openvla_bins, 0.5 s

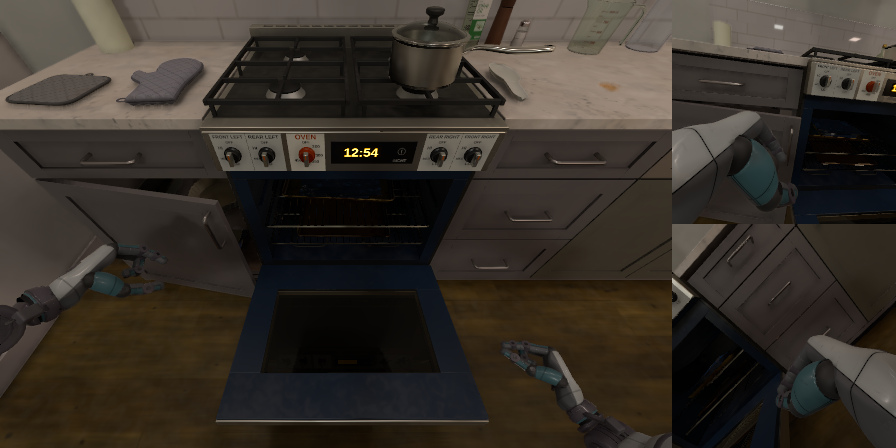R 493 362 746, -85 -21 49, 50 -64 58, 0, tips 21 51 153, 25 68 155, 9 54 85. L -417 112 607, 61 26 75, 19 87 -46, 23, tips 21 -28 153, 22 -88 155, 9 -54 93. Base. Head 0 49. Camera 1215, 0 -66 -75

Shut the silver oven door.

116 206 177 133 111 123 0 128 128 128 128 129 128 128 128 128 128 128 128 128 128 128 49 128 128 128 128 128 128 128 128 128 128 128 128 128 128
